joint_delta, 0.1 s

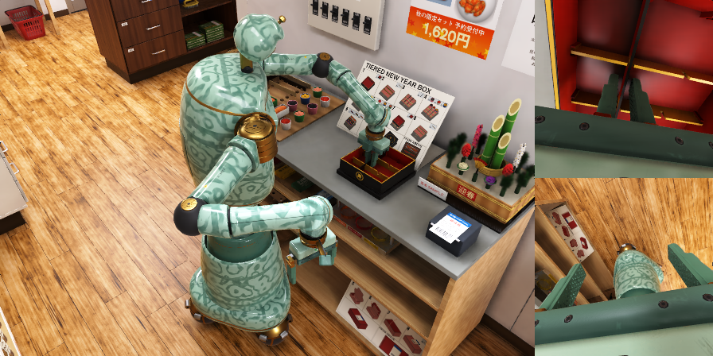R joints 105 134 -93 128 -130 114 -154, 165 -548 158, 1 0 -100, -94 -34 -1, 110. L joints 96 2 -110 68 119 -84 120, 529 -9 44, 0 0 -100, 51 -86 0, 16. Torso joints 294. Base. Camera -39 -1273 1112, 10 76 -65, 99 -16 -4

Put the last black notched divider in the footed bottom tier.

R500501500500500500500500 L523508507520520482513500 B500500500
